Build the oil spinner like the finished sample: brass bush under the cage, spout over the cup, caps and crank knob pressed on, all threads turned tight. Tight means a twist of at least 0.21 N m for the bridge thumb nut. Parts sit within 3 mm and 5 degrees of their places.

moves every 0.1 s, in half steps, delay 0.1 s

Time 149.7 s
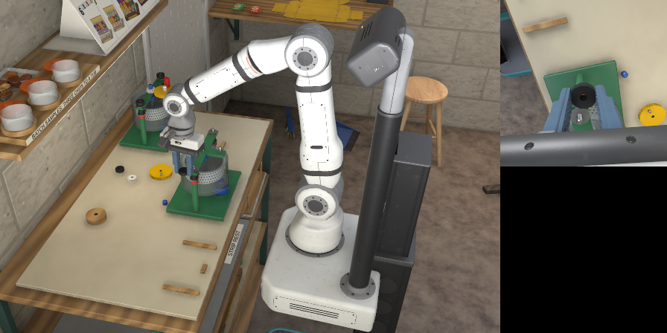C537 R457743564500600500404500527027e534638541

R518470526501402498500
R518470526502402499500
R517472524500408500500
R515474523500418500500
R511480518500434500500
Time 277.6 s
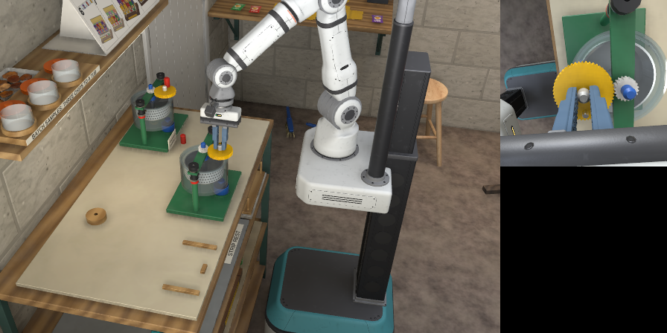C537 R480743593498599488403500522014e555639637

hold
hold
R500494500500500500518
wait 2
R500496500
hold
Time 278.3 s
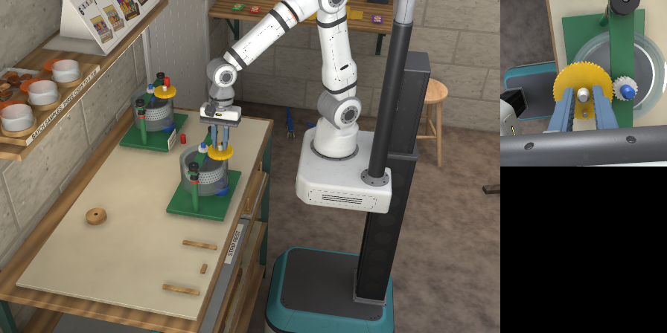C537 R480742593497599488403500522025e555639637

hold
hold
hold
R500492500
R500480500
R497468507500504500500
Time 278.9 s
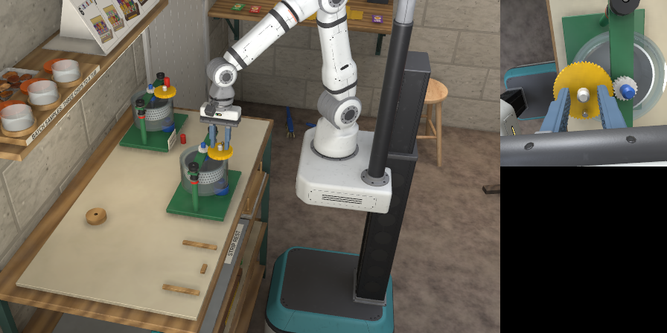C537 R480742593497599488403500522032e555639637

R493462518498510500500
R479468541496524501500
R466484569494542501500
R453500594493558503500
R443510610491570506500
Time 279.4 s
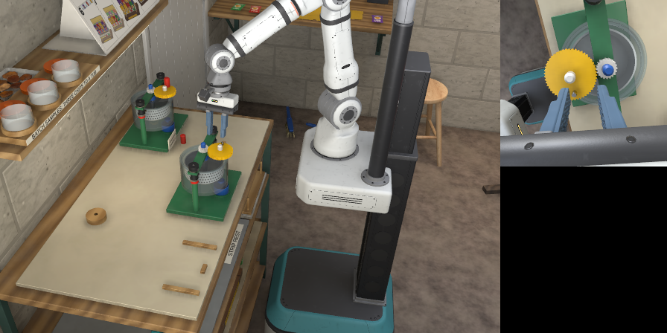C537 R476735601494599486407500538032e559638641

R441516617491574508500
R439526619493574507500
R443542617495570507500
R444558612496566509500
R447570608498562511500
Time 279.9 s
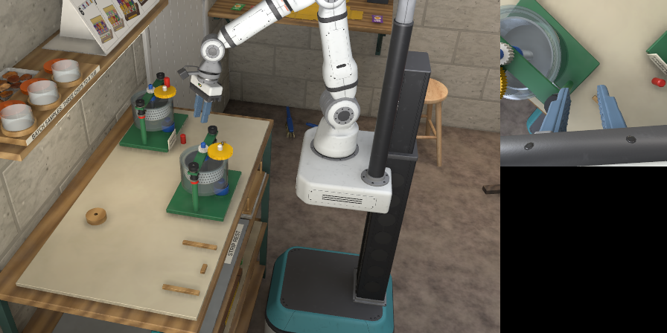C537 R462740629481597486446501584032e555639645

R448576603498560511500
R450580601500560508500
R452582601500562508500
R455580594502556510500
R462574580502548510500
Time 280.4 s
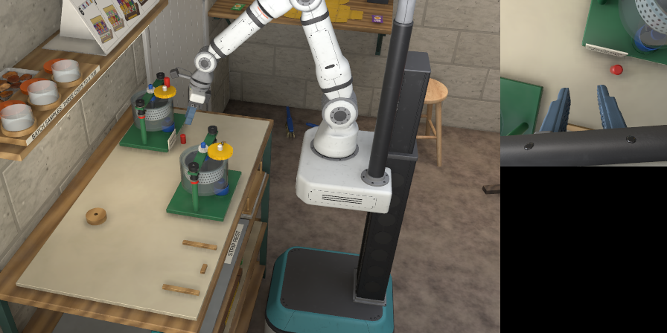C537 R449759656469595498497501600032e539643650

R472560556501534506500
R485546529501518504500
R496528509
R500514502
hold
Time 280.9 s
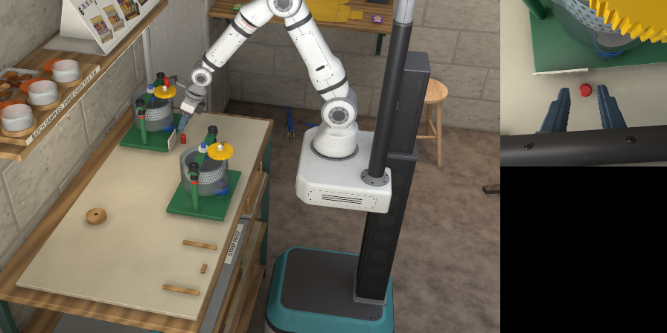C537 R443773668465594507522501597032e526649654

R500500500
hold
hold
hold
R500506500499500496500
R502512500499500492500
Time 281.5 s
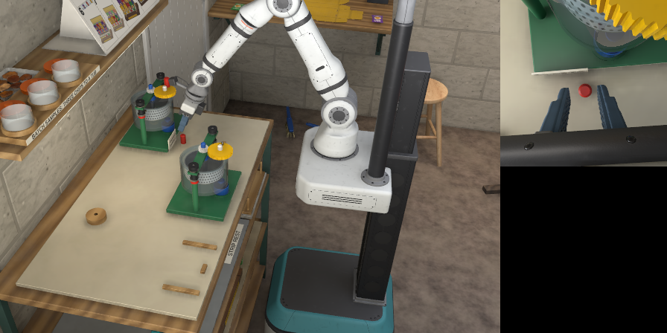C537 R443773668465593507522500598032e526650654

R502524500497500484500
R502532500496500480500
R502542500497500484500
R500546500
R500538500
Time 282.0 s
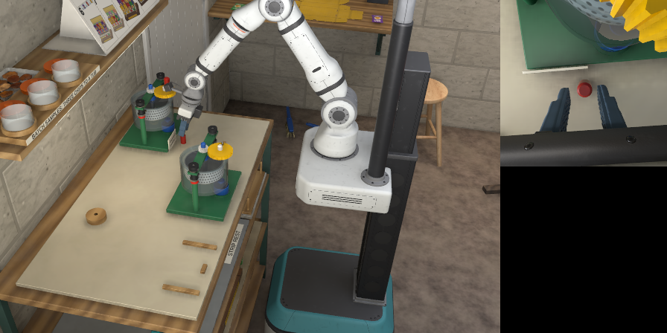C537 R444780668477597505522500598032e520654656

R500524500
R502512500
hold
R500500500
hold
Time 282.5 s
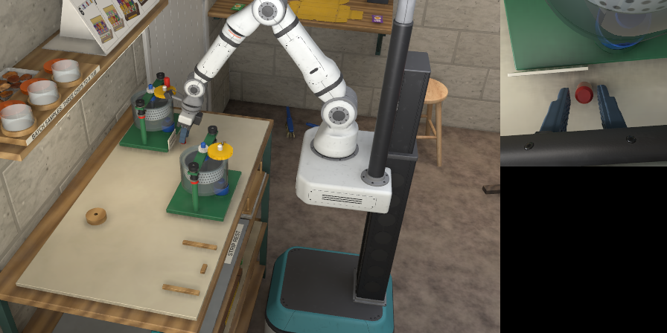C537 R444786668477597505522500598032e516656656

hold
R500500500500500500478
hold
hold
hold
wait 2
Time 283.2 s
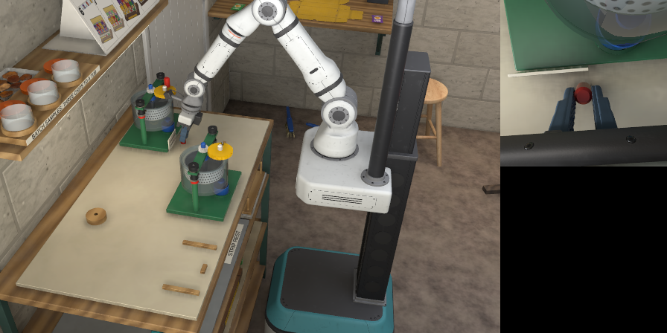C537 R444786668477597505522500598019e516656656

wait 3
R502498500
R502490500
R500478500
R500454500
R500426500
R507404493500504500500
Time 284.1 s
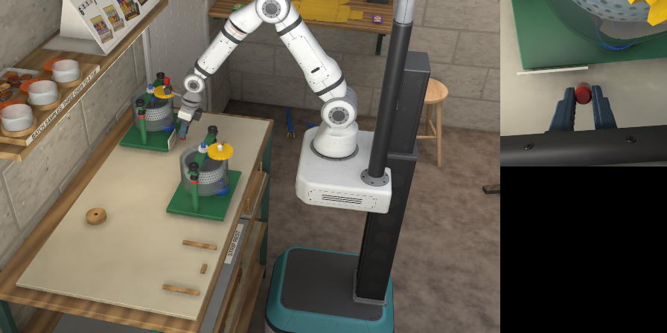C537 R444780668477597505522500598019e518654656

R512396479500510500500
R526402454500520500500
R539414426500530500500
R552424407500540500500
R554426400498544500500
